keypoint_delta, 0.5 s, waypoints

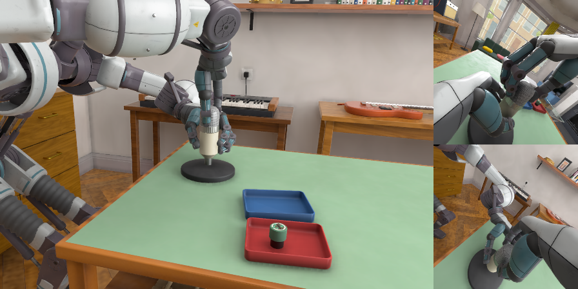R -14 172 816, 0 100 0, 12 0 99, 46, tips 21 25 153, 30 90 154, 6 92 154. L -11 244 820, 2 44 -90, -100 0 -2, 39, tips 22 -28 153, 31 -86 154, 6 -88 155. Camera 323, 1 29 96, 100 -3 0

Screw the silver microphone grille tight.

R500500501481500525521500473t501506500i499496500m501497500 L501505499513502502484502501t500464489i499525492m500513496
